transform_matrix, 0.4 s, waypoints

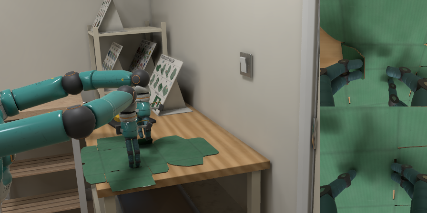R 575 -56 18, 1 -1 -100, 0 -100 1, 70, tips 0 -44 144, 12 43 145, -12 43 145. L 650 50 49, -1 -14 -99, -1 -99 14, 42, tips 0 31 129, 12 -28 131, -12 -28 131. Base. Camera 390 -1341 539, 22 94 -25, 97 -24 -6
right matrix: 1.000 -0.003 0.013 0.575 -0.002 -1.000 -0.006 -0.056 0.013 0.006 -1.000 0.018; gripper: 0.070; thumb: 0.000 -0.044 0.144; index: 0.012 0.043 0.145; middle: -0.012 0.043 0.145
left matrix: 1.000 -0.007 -0.008 0.650 -0.008 -0.990 -0.140 0.050 -0.007 0.140 -0.990 0.049; gripper: 0.042; thumb: 0.000 0.031 0.129; index: 0.012 -0.028 0.131; middle: -0.012 -0.028 0.131
base: 0.000 0.000 0.000

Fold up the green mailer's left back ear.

right matrix: 1.000 -0.001 0.010 0.575 -0.002 -1.000 0.008 -0.056 0.010 -0.008 -1.000 0.002; gripper: 0.072; thumb: 0.000 -0.047 0.144; index: 0.012 0.044 0.145; middle: -0.012 0.042 0.147
left matrix: 1.000 -0.006 -0.008 0.652 -0.007 -0.990 -0.143 0.039 -0.007 0.144 -0.990 0.022; gripper: 0.045; index: 0.012 -0.032 0.132; middle: -0.012 -0.030 0.130
